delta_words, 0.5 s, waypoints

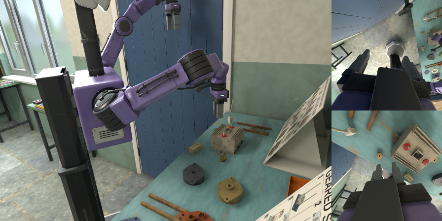R 213 427 963, 1 100 0, 16 0 -99, 30. L 38 40 1318, 0 100 0, 34 0 -94, 94. Base. Camera 543, -3 37 93, 100 8 0

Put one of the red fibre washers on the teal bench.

R left 2 near 120 tipnear 1 ccw 42 L near 1 tipaway 0 B500500500
